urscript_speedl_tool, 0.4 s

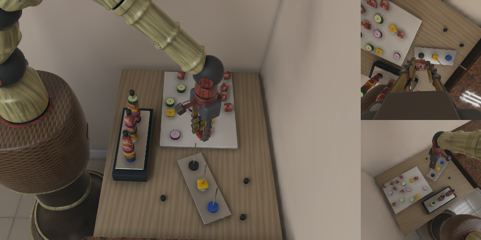R 81 916 615, 1 100 1, 48 0 -88, 29. Base. Camera 1138, 1 81 58, 100 -1 0

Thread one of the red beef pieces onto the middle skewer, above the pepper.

speedl(in_tool([-0.064, 0.171, 0.026, 0.00, -0.01, 0.29]), a=5)
rq_move(203)
set_base([0.000, 0.000, 0.000])
